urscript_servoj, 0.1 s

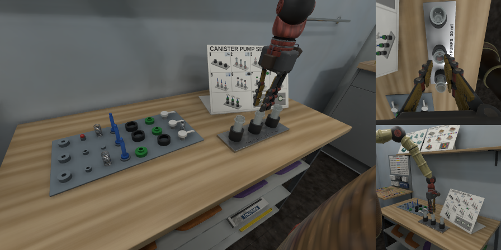R joints 23 34 36 82 0 27 -124, 573 -229 133, 1 0 -100, -98 -19 -1, 28. Torso joints 409. Base. Camera 156 201 397, 76 -29 -57, -32 -95 6
servoj([0.3998, 0.5985, 0.6326, 1.4242, -0.0007, 0.4721, -2.1571])
rq_move(201)
set_torso([0.409])
set_base([0.000, 0.000, 0.0000])

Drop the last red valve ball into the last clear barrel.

servoj([0.3227, 0.5857, 0.6409, 1.4407, -0.0040, 0.4638, -2.0782])
set_base([0.000, 0.000, 0.0001])
